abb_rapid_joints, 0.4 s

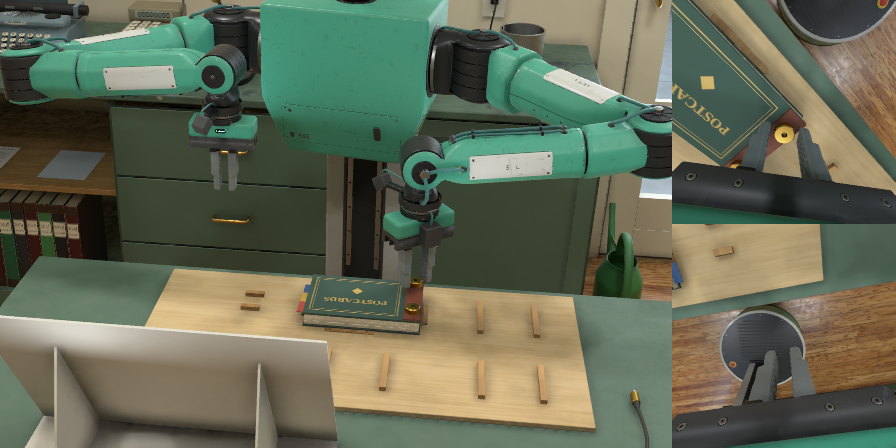R joints 89 43 -79 135 -83 98 82, 382 -141 154, -1 0 -100, 18 -98 0, 15. L joints 87 55 -95 128 84 -85 120, 441 220 58, -1 0 -100, -72 69 0, 31. Torso joints 594. Base. Camera 1910 500 915, -86 -24 -45, -28 96 2
T_ROB_R: MoveAbsJ [89.1,43.0,-79.4,135.3,-83.2,97.6,82.4], vmax, fine, tool0;
T_ROB_R: g_MoveTo 15.1;
T_ROB_L: MoveAbsJ [87.4,55.3,-95.1,128.5,84.4,-85.2,119.6], vmax, fine, tool0;
T_ROB_L: g_MoveTo 31.3;
Set_torso [594.0];
Set_base [0.0,0.0,0.0];

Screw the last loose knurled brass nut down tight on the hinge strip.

T_ROB_R: MoveAbsJ [89.4,43.0,-79.1,135.2,-82.7,97.7,82.5], vmax, fine, tool0;
T_ROB_L: MoveAbsJ [87.3,55.6,-94.6,128.6,84.7,-85.3,161.9], vmax, fine, tool0;
T_ROB_L: g_MoveTo 0.3;
Set_torso [590.7];
Set_base [0.1,-0.1,0.0];
